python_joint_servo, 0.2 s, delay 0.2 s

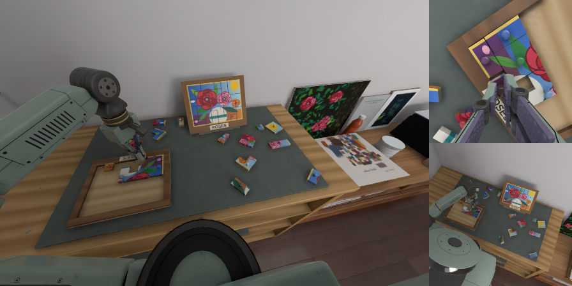R joints -86 103 73 115 71 100 88, 601 181 71, 0 0 -100, -86 51 0, 9. Torso joints 606. Base. Camera 234 -16 465, 67 -14 -73, -20 -98 0
arm.servo_j([-1.493, 1.794, 1.270, 2.003, 1.234, 1.742, 1.535])
arm.gripper.move(0.009)
torso.move(0.606)
base.move(0.000, 0.000, 0.000)

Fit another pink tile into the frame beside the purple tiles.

arm.servo_j([-1.496, 1.783, 1.291, 2.016, 1.252, 1.726, 1.532])
arm.gripper.move(0.000)
